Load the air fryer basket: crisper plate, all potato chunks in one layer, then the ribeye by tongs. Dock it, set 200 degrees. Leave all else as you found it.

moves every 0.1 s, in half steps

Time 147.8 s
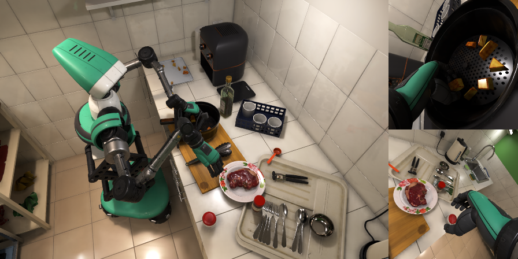C550 R513713382500600500582500443054t515512624i521581626m504581626r488582622l473584609e434712355 L492765495494597524403500476037t515479624i524427625m506427625r490458559l478460553e429698550

Lr500501506l501501505
Lr500501505
Ll500500503
L500498500
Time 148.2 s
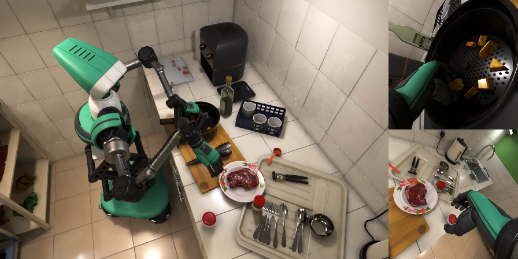C550 R513713382500600500582500443054t515512624i521581626m504581626r488582622l473584609e434712355 L492765495494597524403500476038t515480624i524427625m506427625r490460565l479461558e429698550

L500494500r500500501l500500501
L500476500
L500454500
Re502500500 L500428500e488464501
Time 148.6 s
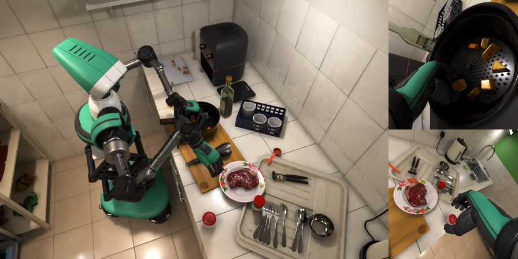C550 R513713382500600500582500443054t515512624i521581626m504581626r488582622l473584609e434712355 L492760495494597524403500476038t515480624i524427625m506427625r490460566l479461559e429696550

L498410502e484456503
L495402514e479456512
L493406533498498500500
L483436564496494500500
